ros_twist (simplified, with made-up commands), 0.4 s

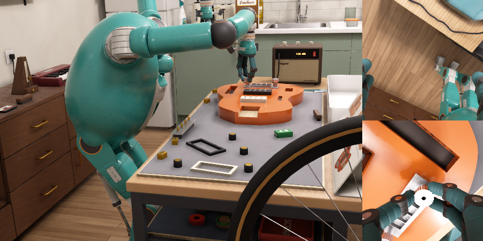R 478 27 948, 1 -1 -100, -51 86 -1, 14, tips 0 -16 145, 12 14 146, -12 15 146. L 289 452 1055, 0 0 -100, 34 -94 0, 126, tips 0 75 145, 12 -74 147, -12 -74 147. Base. Camera 468 -1771 1324, -14 95 -29, 99 13 -4

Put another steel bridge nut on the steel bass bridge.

right_twist: {linear: {x: 0.000, y: 0.001, z: 0.000}, angular: {x: 0.02, y: 0.00, z: -2.20}}
right_gripper: {position: 0.000}
right_thumb: {thumb_x: 0.000, thumb_y: 0.000, thumb_z: 0.000}
right_index: {index_x: 0.000, index_y: 0.000, index_z: 0.000}
right_middle: {middle_x: 0.000, middle_y: 0.000, middle_z: 0.000}
left_twist: {linear: {x: 0.000, y: 0.000, z: 0.000}, angular: {x: 0.00, y: 0.00, z: 0.00}}
left_gripper: {position: 0.126}
left_thumb: {thumb_x: 0.000, thumb_y: 0.000, thumb_z: 0.000}
left_index: {index_x: 0.000, index_y: 0.000, index_z: 0.000}
left_middle: {middle_x: 0.000, middle_y: 0.000, middle_z: 0.000}
cmd_vel: {linear: {x: 0.000, y: 0.000}, angular: {z: 0.000}}
